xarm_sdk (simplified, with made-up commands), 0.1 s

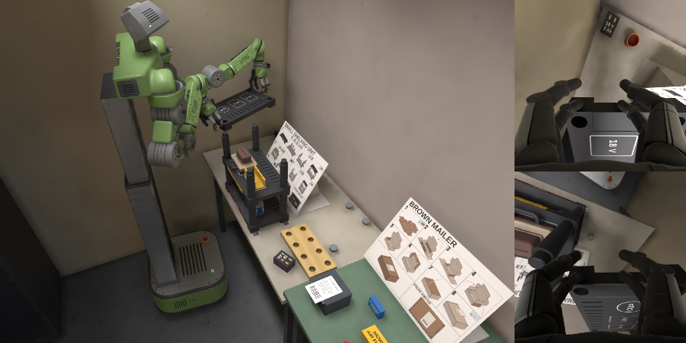R 285 116 1097, 25 12 -96, -47 88 -1, 54, tips 19 -35 146, 18 35 146, -18 36 146, -18 -36 147. L 614 401 1107, 0 0 -100, 47 -88 0, 55, tips 18 36 147, 18 -35 147, -18 -35 147, -18 36 147. Base. Camera 87 -1455 2022, 20 76 -62, 96 -28 -3
right.set_servo_cartesian([284.7, 115.6, 1097.4, -179.3, 16.2, -151.7])
right.set_gripper_position(366)
right.move_thumb(18.5, -35.2, 146.5)
right.move_index(18.4, 35.1, 146.1)
right.move_middle(-18.4, 35.6, 146.4)
right.move_ring(-18.4, -36.1, 146.6)
left.set_servo_cartesian([613.9, 400.7, 1107.0, -179.8, -0.3, 27.8])
left.set_gripper_position(371)
left.move_thumb(18.3, 35.7, 146.8)
left.move_index(18.4, -35.2, 146.7)
left.move_middle(-18.4, -35.3, 146.6)
left.move_ring(-18.4, 35.7, 147.0)
base.move(0.0, 0.0, 0.0)

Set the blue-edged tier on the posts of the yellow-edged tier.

right.set_servo_cartesian([291.7, 119.8, 1102.4, -179.6, 17.5, -152.3])
right.move_thumb(18.5, -34.6, 146.5)
right.move_index(18.4, 34.9, 146.2)
right.move_middle(-18.4, 41.5, 147.4)
right.move_ring(-18.4, -27.4, 145.7)
left.set_servo_cartesian([609.9, 392.2, 1103.9, -180.3, 0.7, 26.8])
left.set_gripper_position(375)
left.move_thumb(18.3, 35.6, 146.8)
left.move_index(18.4, -35.6, 146.7)
left.move_middle(-18.4, -28.6, 145.6)
left.move_ring(-18.4, 43.2, 146.7)
base.move(-2.4, -0.9, 0.1)
